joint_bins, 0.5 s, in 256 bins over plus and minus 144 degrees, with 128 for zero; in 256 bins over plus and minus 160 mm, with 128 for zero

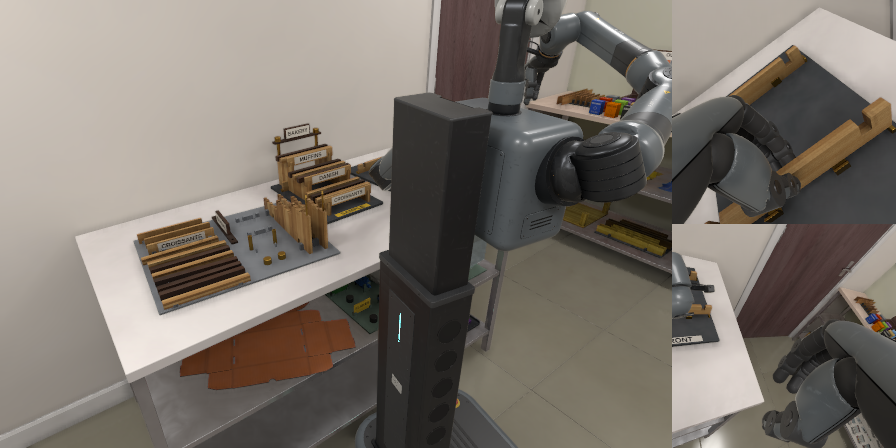R joints 107 9 -57 62 -96 72 -156, 441 303 415, -4 4 -100, 59 81 1, 29, tips 17 24 124, 26 70 125, 6 70 125, -15 70 121. L joints -11 43 27 90 13 -86 77, 349 720 73, 11 -6 -99, 16 -98 8, 5, tips 17 -35 123, 24 -58 124, 6 -57 125, -13 -55 121. Torso joints 671. Base. Camera -624 -659 728, 36 80 -48, 90 -42 -3

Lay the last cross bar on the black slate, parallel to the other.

128 128 128 128 128 128 128 79 128 128 128 128 128 128 128 128 128 128 128 128 128 127 127 127 127 130 129 0 128 128 128 128 128 128 128 128 128 128 128 128 128 128 128 128
